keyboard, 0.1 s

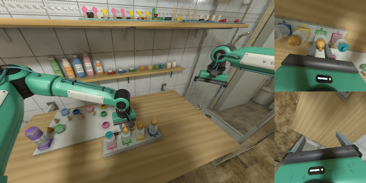R 376 292 427, 0 100 0, -87 0 49, 110. L -68 459 316, -1 100 0, -96 -1 -29, 30. Base. Camera 1459, 0 55 83, 100 0 0

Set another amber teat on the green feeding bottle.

L> z17
